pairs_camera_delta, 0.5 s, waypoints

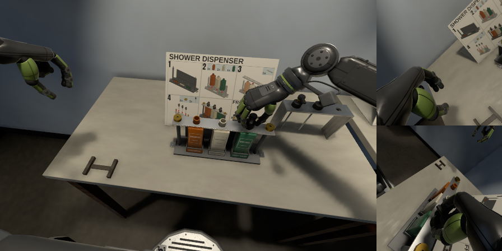R 197 -8 516, 1 65 76, -100 1 1, 24, tips 15 28 124, 21 66 126, 4 68 126, -13 61 122, -27 63 109. L -330 -95 420, 1 64 77, -29 74 -61, 33, tips 15 -23 125, 23 -71 125, 7 -71 125, -10 -40 66, -21 -39 59. Base. Head 7 50. Camera 571, 0 -64 -77

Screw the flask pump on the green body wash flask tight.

R: position x=-1 y=+0 z=+0 rotation rx=+0.7 ry=+32.1 rz=+38.0 grip=-16 thumb thumb_x=+3 thumb_y=+29 thumb_z=-10 index index_x=-1 index_y=-19 index_z=-6 middle middle_x=+0 middle_y=-12 middle_z=-3 ring ring_x=+0 ring_y=-2 ring_z=+0 little little_x=+0 little_y=-2 little_z=+0 | L: position x=+1 y=+0 z=+0 rotation rx=+0.0 ry=-0.1 rz=+0.0 grip=+1 thumb thumb_x=+0 thumb_y=+0 thumb_z=+0 ring ring_x=+0 ring_y=+0 ring_z=+0 little little_x=+0 little_y=+0 little_z=-1 | base forward=+0 left=+0 turn_left=+0.0
